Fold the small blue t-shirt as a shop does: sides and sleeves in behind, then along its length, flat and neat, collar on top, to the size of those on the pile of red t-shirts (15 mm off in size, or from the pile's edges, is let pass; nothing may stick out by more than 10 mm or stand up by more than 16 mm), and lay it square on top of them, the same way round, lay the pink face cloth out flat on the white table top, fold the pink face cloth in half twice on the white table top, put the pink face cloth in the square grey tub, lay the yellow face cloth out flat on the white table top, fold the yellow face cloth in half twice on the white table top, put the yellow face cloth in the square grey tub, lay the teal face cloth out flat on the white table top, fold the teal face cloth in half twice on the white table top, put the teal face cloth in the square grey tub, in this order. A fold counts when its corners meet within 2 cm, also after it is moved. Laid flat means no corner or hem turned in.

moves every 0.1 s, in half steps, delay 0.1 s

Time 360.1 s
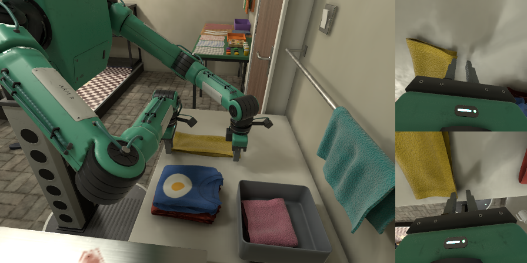C534 R478640425501599511490511401025e462577328 L539641416501599511490511401024e490580489

R495468488 L496468490
R498456492498500500500e510476492 L498456492
R498456494e512474495 L498456496
R498474500 L498472500
L498490502
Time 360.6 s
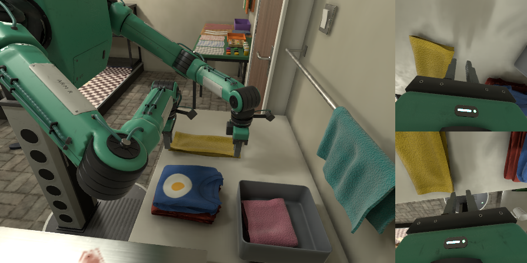C534 R478631422501600507490507401025e464572327 L538632412501600507490507401024e491578490

R498498502
hold
hold
R502496500500494500500 L501494512498506502500
R508490498500486500500 L501490522498514502500
R514486495498480500500 L503488530498518500500
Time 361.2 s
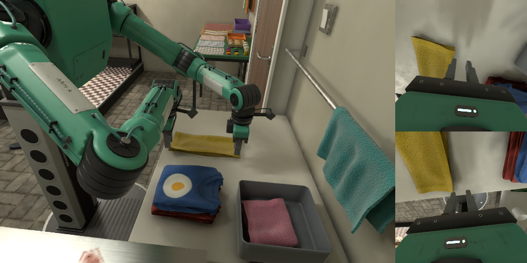C534 R478631422500600507493507401025e465571327 L539632414500600507487507401024e492578490

R516486495498478498500 L503486532498522500505
R518486493498476498500 L506486538498526500500
R522484493498474500505 L504484540498528502500e510488542
R526482493496470500500 L504484542498530502500
R530482495496468498500 L506484544496532502504
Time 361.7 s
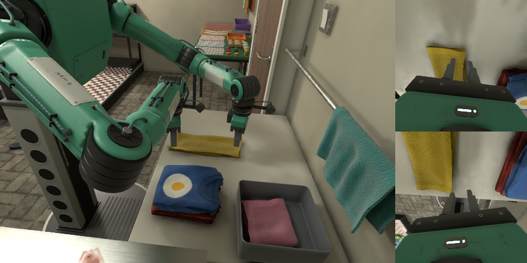C534 R484627420499600505514505401030e467566326 L540628423501600505465505406029e493577500

R532484495498466498500 L506486544496534502500
R536486496498464498504 L506486542496534502500
R540488494496462498500 L506488538496536500500
R542490494496462498500 L506490538496538502500
R546492496498462498500e517474511 L504494534498538502500
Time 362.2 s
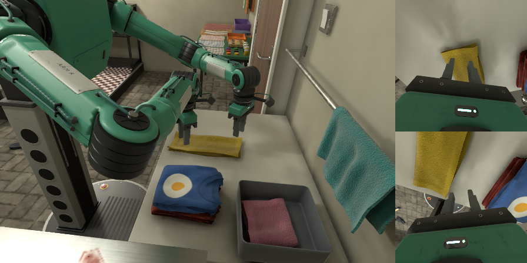C534 R492624418499600502543502410034e471560327 L542626432501600501440501420033e494574512

R548494496498462500500 L503496530498538504500
R550496498498462502500 L503498528498540504500
R552498500502460502500 L503498528498540504500
R556500501502460504500 L503500528498538504500
R558500505502462504500 L503500524498538504500
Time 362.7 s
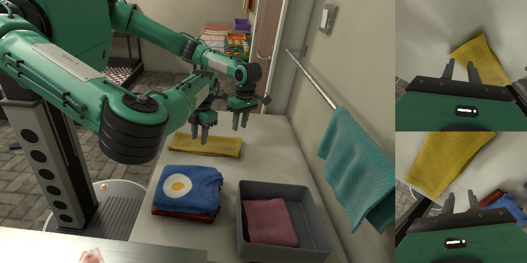C534 R505623417498600501572502430034e475555331 L543625441497600499415497447033e495572520

R560502509502464504500 L503500522498536504500
R563504511504464504500 L503500522498536504500
R561504513502464504500 L501500518498534504500
R561504513502466502500 L501502514500534504500
R559504513502470502500e522494547 L501502512500530504500e506488500
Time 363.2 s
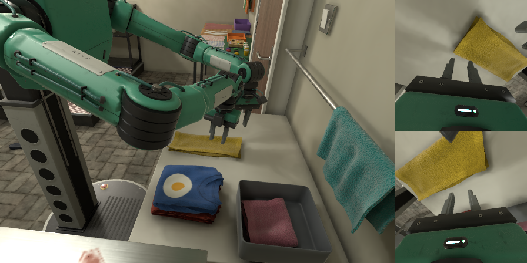C534 R524624420492600501592507461034e480554339 L545626447493600499402493480033e495570523

R557506511502472502500 L500502510498528504500
R553506514502474502500 L500502508498526502500
R545506514502476502507 L498504506500524502507
R539506510502480500500 L498504504500520502500
R532504507502484500500 L498502502500516502500
